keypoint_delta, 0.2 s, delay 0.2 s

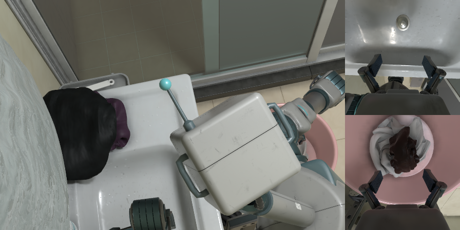R 290 1986 673, -1 100 1, 98 0 18, 96. L -142 1280 214, 0 100 0, -19 0 98, 96. Camera 2164, -8 92 38, 100 8 0

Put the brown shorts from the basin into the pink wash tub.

R501412499499500498499501499 L500500500
